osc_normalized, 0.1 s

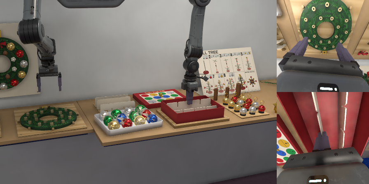R 83 -529 73, 0 0 -100, -99 -17 0, 2. L 119 220 179, 0 0 -100, 0 100 0, 94. Base. Camera -1883 118 818, 93 -17 -32, -18 -98 0

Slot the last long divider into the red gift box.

[0.006, 0.002, -0.046, 0.000, 0.000, 0.000, 1.00, 0.000, 0.000, 0.000, 0.000, 0.000, 0.000, -1.00, 0.000, 0.000, 0.000]
